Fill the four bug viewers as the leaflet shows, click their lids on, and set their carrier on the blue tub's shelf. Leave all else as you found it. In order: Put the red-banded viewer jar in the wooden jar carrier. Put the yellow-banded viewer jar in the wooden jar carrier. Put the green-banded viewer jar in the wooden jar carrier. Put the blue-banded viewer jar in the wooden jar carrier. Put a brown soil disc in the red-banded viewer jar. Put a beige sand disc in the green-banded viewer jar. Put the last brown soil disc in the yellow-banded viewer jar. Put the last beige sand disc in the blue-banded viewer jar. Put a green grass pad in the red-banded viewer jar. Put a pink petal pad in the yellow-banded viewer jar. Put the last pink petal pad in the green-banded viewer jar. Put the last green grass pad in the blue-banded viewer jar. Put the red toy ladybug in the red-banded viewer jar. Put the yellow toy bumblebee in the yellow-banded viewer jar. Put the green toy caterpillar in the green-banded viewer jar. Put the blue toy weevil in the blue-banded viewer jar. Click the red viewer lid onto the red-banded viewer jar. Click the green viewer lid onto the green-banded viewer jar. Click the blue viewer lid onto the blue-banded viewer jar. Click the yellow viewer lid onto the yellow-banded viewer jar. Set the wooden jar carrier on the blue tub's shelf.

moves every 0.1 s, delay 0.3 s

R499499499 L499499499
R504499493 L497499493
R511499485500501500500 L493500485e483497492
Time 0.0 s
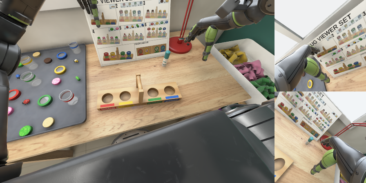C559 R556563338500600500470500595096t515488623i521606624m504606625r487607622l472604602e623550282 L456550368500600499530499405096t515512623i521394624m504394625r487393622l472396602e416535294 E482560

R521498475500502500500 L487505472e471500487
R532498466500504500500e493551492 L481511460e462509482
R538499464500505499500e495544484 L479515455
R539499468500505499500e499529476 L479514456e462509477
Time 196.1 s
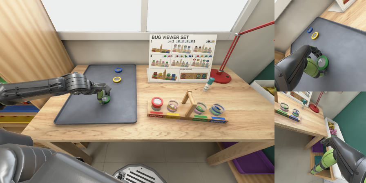C545 R624568232500600500547500588096t515488623i521606624m504606625r487607622l472604602e610583171 L452607344500600500486500401053t515487624i524419626m507419625r490460566l479461559e378553289 E520545

Re500499500 L522469500500503500500t503461490i498516497m499518495e511487519
L537464499500504500500t503460489i498519497m499519495r500500497l501500497
L550464497500506501500t503460488i498521496m500521494r500500497
L558468496500507500500r500500497l501499498
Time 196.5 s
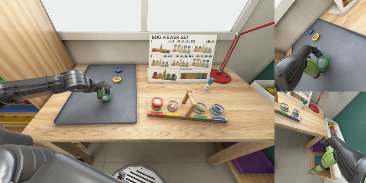C545 R624568232500600500547500588096t515488623i521606624m504606625r487607622l472604602e610583171 L454603343500600500485500401050t515486624i524421625m506420625r490460565l479461559e378552290 E520545

L561471496500507500500m500521494r500500497l500500498e548468542
L563474496500507500500r500500497l500500498e553466537
L563475495500508500500
L563476495500508499500r500499497l500499498
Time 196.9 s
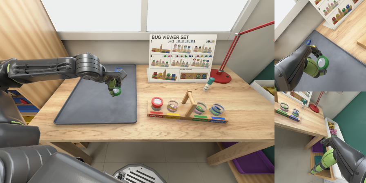C545 R624568232500600500547500588096t515488623i521606624m504606625r487607622l472604602e610583171 L474588342500600500477500403048t515485624i524422625m506421625r490460561l479460556e391541307 E520545

L563477494500508499500
L563478494500508500500e559479514
L564480493500508500500r499499499l500499499e559480508
L564481492500508499500e559486504
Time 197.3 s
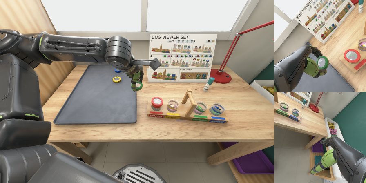C545 R623568232500600500547500588096t515488623i521606624m504606625r487607622l472604602e610583171 L501577340499600500466500406048t515485624i524422625m506421625r491460558l479460553e415528321 E520545

L563484491500508499500e558491500
L563488490500508499500t504460487i498520496r500498499e558494497
L564496488501509499500e558499494
L562504486501510499500e557504491
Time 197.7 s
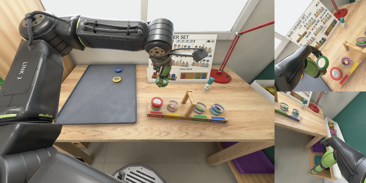C545 R623568232500600500547500588096t515488623i521606624m504606625r487607622l472604602e610583171 L529568336499600500455499411048t515485624i524422625m506421625r490459557l478459552e442520325 E520545

L556519482500510499500e550513492
L548534480500511499500e543520494
L533542483501509499500e530525498
L520544488501507499500e521535503
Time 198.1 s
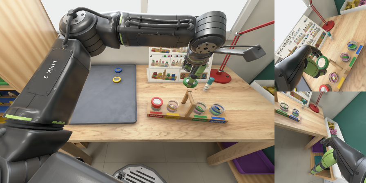C545 R623568232500600500547500588096t515488623i521606624m504606625r487607622l472604602e610583171 L558566331499600500443499418048t515485624i524422625m506421625r490457556l478459551e467520323 E520545

L509535493e509537507
L503523497500502499500e504530506
L499511500
hold
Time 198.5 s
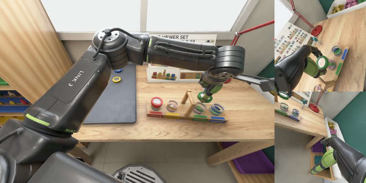C545 R623568232500600500547500588096t515488623i521606624m504606625r487607622l472604602e609583171 L574583323499600500433499426048t515485624i524422625m506421625r490457556l478459551e481531322 E520545

hold
hold
hold
hold
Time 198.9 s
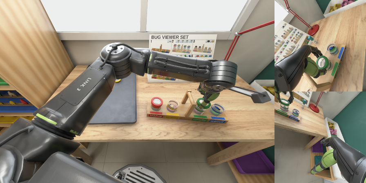C545 R623568232500600500547500588096t515488623i521606624m504606625r487607622l472604602e610583171 L575589322500600500431500427048t515485624i524422625m506421625r490457556l478459551e482539323 E520545

hold
L498499500
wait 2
L499499501
hold
L500499501499500501500
L502499502496500505500
L503499503493500508500
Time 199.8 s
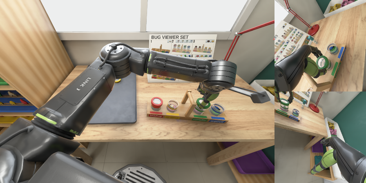C545 R623568232500600500547500588096t515488623i521606624m504606625r487607622l472604602e610583171 L574589322500600500431500427048t515485624i524422625m506421625r490457556l478459551e482538324 E520545

L503501503491500509500
L502503503492500508500
L501504502495500505500
L499504501
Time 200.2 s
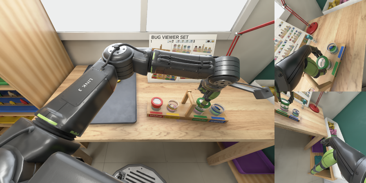C545 R623568232500600500547500588096t515488623i521606624m504606625r487607622l472604602e610583171 L575589323493600495432491428048t515485624i524422625m506421625r490457556l478459551e485539322 E520545

L498502500499500500500
L497501499
hold
L498500498501500499500
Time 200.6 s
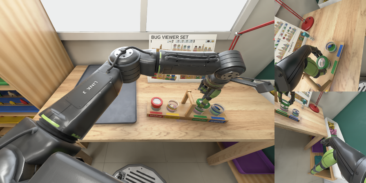C545 R623568232500600500547500588096t515488623i521606624m504606625r487607622l472604602e609583171 L575591323485598486433480429048t515485624i524422625m506421625r490457556l478459551e489540320 E520545

L497501498504499497500
L497502499506500495500
L498502498507500493500
L498502498507500493500
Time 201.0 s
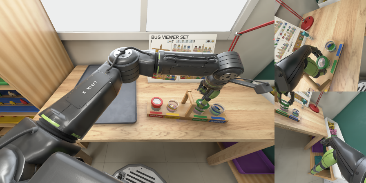C545 R623568232500600500547500588096t515488623i521606624m504606625r487607622l472604602e609583171 L575591322485598486433480429048t515485624i524422625m506421625r490457556l478459551e488541321 E520545

L498501499506500494500
L498501500504500496500
hold
hold
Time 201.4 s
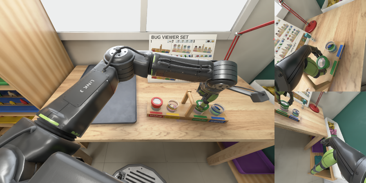C545 R623568232500600500547500588096t515488623i521606624m504606625r487607622l472604602e610583171 L575592322493600495432492427048t515485624i524422625m506421625r490457556l478459551e484540323 E520545

hold
L499501500
L499504500
L499506500
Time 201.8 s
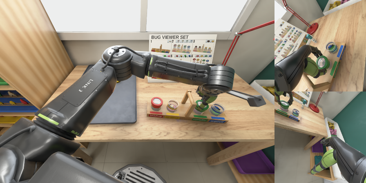C545 R623568232500600500547500588096t515488623i521606624m504606625r487607622l472604602e610583171 L574593322498600500432499427048t515485624i524422625m506421625r490457556l478459551e483541324 E520545

L499508500
L499510500
L499510500
L499511500
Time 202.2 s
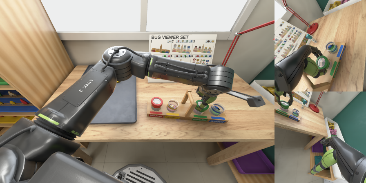C545 R623568232500600500547500588096t515488623i521606624m504606625r487607622l472604602e610583171 L575593322498600500432499427048t515485624i524422625m506421625r490457556l478459551e483541324 E520545

hold
L498511501
hold
hold
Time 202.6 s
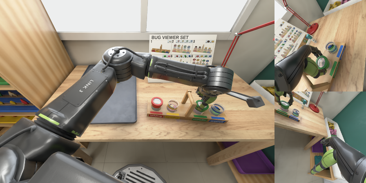C545 R623568232500600500547500588096t515488623i521606624m504606625r487607622l472604602e610583171 L575594322499600501432500427048t515485624i524422625m506421625r490457556l478459551e484542324 E520545

L499506500t503469492i499515497m500516496
L499502500500501501500t501489499i500505500m500505500
L499502500t500501500i500499500m500499500
L498500500500500500500t500503500i500497500m500497500
L498491501t500504500i500495500m500495500
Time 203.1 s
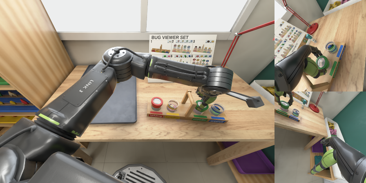C545 R623568232500600500547500588096t515488623i521606624m504606625r487607622l472604602e610583171 L575594322499600501432500427048t515485624i524422625m506421625r490457556l478459551e483542324 E520545

L497479503500499500500t500512499i499488500m500488500r500502504l500501502
L491465513500495500500t500509500i499491500m500491500r500501503l500502505
L483457523499491500500t500504500i500497500m500498500r500502506l500501504
L471459534499488500500r500500504e478479504
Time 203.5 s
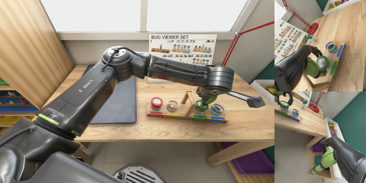C545 R623568232500600500547500588096t515488623i521606624m504606625r487607622l472604602e609583171 L574592322498600501431499427055t515488624i524418625m506417625r490457556l478459551e483541324 E520545

L461468541500487500500t500498500i500502500r500500504l501500502e470483507
L454480543500488500500r500500502e463490509
L449492542500489500500r500500502l500500502e458497510
L446502541500490500500r500500502l500500502e455504510
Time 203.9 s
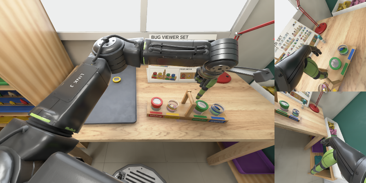C545 R623568232500600500547500588096t515488623i521606624m504606625r487607622l472604602e609583171 L567576331498600500441499419070t515496624i524411625m506411625r490459562l478460556e476533325 E520545

L445507540500491500500e454508508
L446511539500492500500r500501501e455509505
L446512539500492500500r500501501l501501501
L447513539500492500500
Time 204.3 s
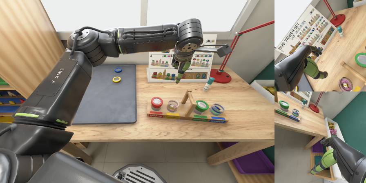C545 R623567232500600500547500588096t515488623i521606624m504606625r487607622l472604602e610582171 L546571350499600500455499410068t515495624i524412625m506412625r490459565l478460558e458531329 E520545

L447515539500493500500
L447516540500493500500e464513496
L448517541500493500500e470510495
L449517542501493500500e473510494
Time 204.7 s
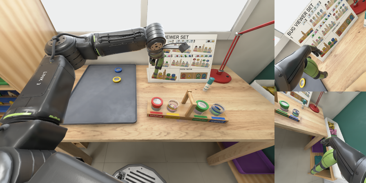C545 R623568232500600500547500588096t515488623i521606624m504606625r487607622l472604602e610583171 L525576364499600500465499406068t515495624i524412625m506412625r490460566l479461559e439536330 E520545

L450517542501493500500e478512495
L450517542500493500500e483512496
L451517542500493500500e487510496
L451519543501493500500e492512498
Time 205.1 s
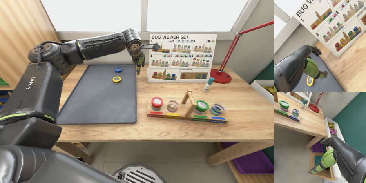C545 R624568231500600500547500588096t515488623i521606624m504606625r487607622l472604602e610583171 L500584384499600500477499403068t515495624i524412625m506412625r490460566l479461560e425541328 E520545

L452518543501493500500e499512501
L457516540501494500500e504509502
L464514534501495500500
L475509524501496500500
